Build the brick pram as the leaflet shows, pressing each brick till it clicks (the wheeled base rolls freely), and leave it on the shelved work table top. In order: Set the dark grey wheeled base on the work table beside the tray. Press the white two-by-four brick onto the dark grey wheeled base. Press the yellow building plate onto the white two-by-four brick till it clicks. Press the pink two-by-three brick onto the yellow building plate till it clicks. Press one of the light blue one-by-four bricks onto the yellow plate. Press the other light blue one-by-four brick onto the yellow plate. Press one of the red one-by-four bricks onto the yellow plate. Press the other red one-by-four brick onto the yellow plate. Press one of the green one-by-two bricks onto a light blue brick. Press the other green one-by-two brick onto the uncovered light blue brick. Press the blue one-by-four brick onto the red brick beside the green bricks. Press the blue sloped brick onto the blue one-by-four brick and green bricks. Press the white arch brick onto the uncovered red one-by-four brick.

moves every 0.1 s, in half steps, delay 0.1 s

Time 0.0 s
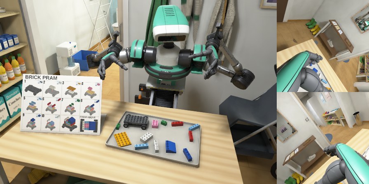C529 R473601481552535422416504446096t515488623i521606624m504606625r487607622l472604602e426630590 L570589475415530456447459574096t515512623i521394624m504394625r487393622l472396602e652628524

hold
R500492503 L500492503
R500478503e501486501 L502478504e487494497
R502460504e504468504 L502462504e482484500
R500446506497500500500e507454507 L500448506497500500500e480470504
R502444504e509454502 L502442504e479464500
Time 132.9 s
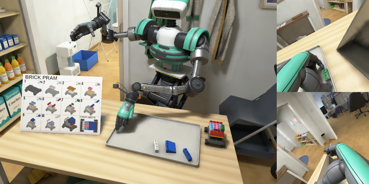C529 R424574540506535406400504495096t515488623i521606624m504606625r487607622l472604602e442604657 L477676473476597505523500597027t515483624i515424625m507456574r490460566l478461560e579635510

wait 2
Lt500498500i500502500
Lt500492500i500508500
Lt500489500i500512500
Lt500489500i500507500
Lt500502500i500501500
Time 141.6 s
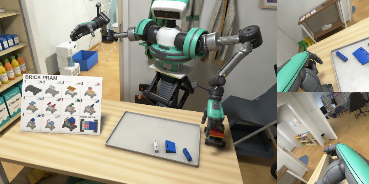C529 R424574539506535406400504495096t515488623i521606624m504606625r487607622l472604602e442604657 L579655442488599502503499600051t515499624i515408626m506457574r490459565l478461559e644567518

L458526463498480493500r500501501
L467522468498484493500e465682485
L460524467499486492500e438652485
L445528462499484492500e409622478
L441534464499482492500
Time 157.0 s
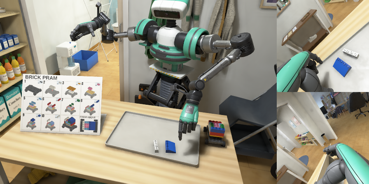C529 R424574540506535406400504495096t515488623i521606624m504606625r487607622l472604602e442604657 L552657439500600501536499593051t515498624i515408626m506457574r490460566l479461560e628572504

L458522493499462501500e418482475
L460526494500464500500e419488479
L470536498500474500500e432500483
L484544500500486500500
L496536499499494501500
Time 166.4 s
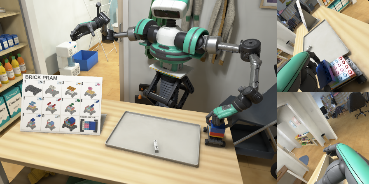C529 R424574541506534406400504495096t515488623i521606624m504606625r487607622l472604602e442604657 L598657451499600498598500481039t515490614i515419614m506455562r490457556l478458551e647584516

L503518500
L501516499
hold
hold
hold
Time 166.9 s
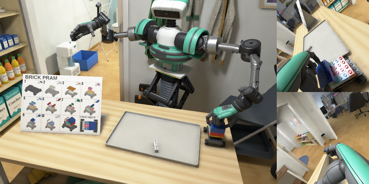C529 R424574540506535406400504495096t515488623i521606624m504606625r487607622l472604602e442604657 L598657451500600499598500481039t515490614i515419614m506455562r490457556l478458551e647583516

L501518501
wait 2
Lt501476497i503521496
Lt501479498i503519498
Lt502487505i501509506m500501502
Lt502498510i499490511m500501505r500502502l501501501
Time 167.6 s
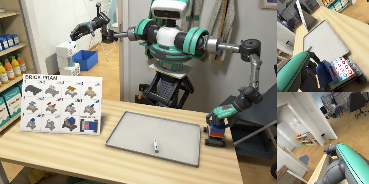C529 R424574540506535406400504495096t515488623i521606624m504606625r487607622l472604602e442604657 L598657451500600499598500481039t515490614i515418614m506455562r490457556l478458551e647583516

Lt496514509i499480508m500500506r500501504l501502503
Lt498521504i500483503m500501509r500501505l501502506
Lt499518499i502492500m500501507r500501504l500501504
Lt503509498i502496499r500500502
Lt502504499i501497499r500500502l500500502
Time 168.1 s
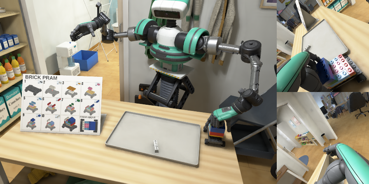C529 R424574539506535406400504495096t515488623i521606624m504606625r487607622l472604602e442604657 L598659451500600500598500481066t513509624i514398625m506457573r490459561l478461556e647584516

Lr500500502
Lr500500502
L500498500t500493502i500503501r500501503l501500502
L500490500t500488502i500508501
L500480500t500492501i500510501
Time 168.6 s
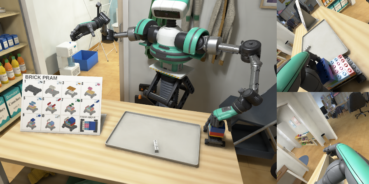C529 R424574539506535406400504495096t515488623i521606624m504606625r487607622l472604602e442604657 L598659451500600500598500481069t515511623i515398625m506457574r490459565l478461559e647584516

L500464500t500496500i500504500
L501450501t500498499i500503499
L501434501t500496500
L499424501500498500500t500496500i500503500
L490424499500492500500t499498500i499500500
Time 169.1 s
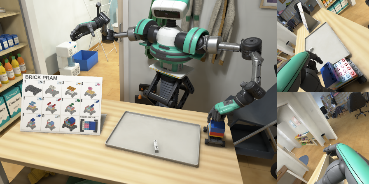C529 R424574540506535406400504495096t515488623i521606624m504606625r487607622l472604602e442604657 L598646451500600500598500481052t516499624i515409625m506457574r490460566l479461560e649579519

L479436497500486500500
L463468494500476500500i500499500
L451500492501466501500
L444518491501462501500e496488499
L444524491500460500500
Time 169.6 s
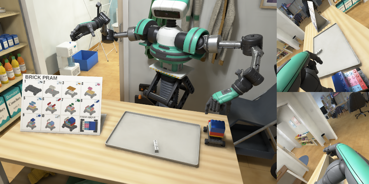C529 R424574540506535406400504495096t515488623i521606624m504606625r487607622l472604602e442604657 L591637450500600500600500497050t515498624i515408625m506457574r490460566l479461560e649577520

L444524491500460500500
L446522492500462500500
L446522492500462500500
L444522491499462501500
L444522491499460501500
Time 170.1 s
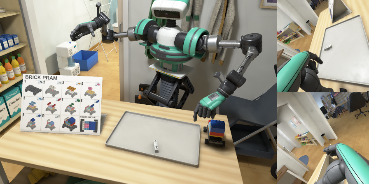C529 R424574540506535406400504495096t515488623i521606624m504606625r487607622l472604602e442604657 L576643447500600500594500535051t515498624i515408625m506457574r490460566l479461560e647576517

L444522491499460501500
L444524491500460500500e480514477
L444524493500462500500
L454518494500468500500
L468512491499472501500e483514483
